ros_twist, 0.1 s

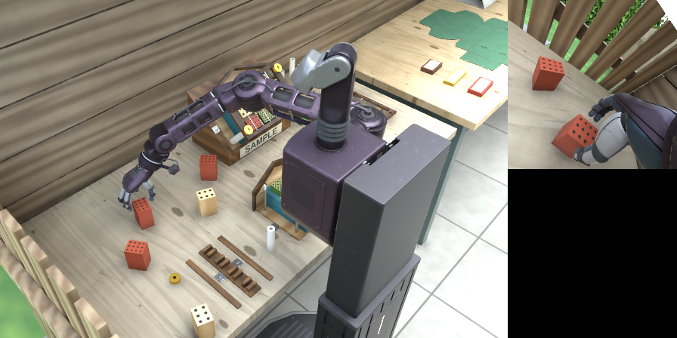R 498 222 86, 0 0 -100, 25 97 0, 52, tips 12 7 105, 20 72 106, 5 71 105, -8 34 55, -18 32 50. Base. Camera -395 676 1076, 52 -52 -67, -71 -70 0

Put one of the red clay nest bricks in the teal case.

twist: {linear: {x: -0.002, y: 0.000, z: -0.037}, angular: {x: 0.01, y: 0.02, z: -0.01}}
gripper: {position: 0.045}
thumb: {thumb_x: 0.001, thumb_y: 0.017, thumb_z: 0.000}
index: {index_x: 0.000, index_y: -0.015, index_z: 0.000}
middle: {middle_x: 0.000, middle_y: -0.019, middle_z: 0.000}
ring: {ring_x: 0.000, ring_y: 0.000, ring_z: 0.000}
little: {little_x: 0.000, little_y: 0.000, little_z: 0.000}
cmd_vel: {linear: {x: 0.000, y: 0.000}, angular: {z: 0.00}}
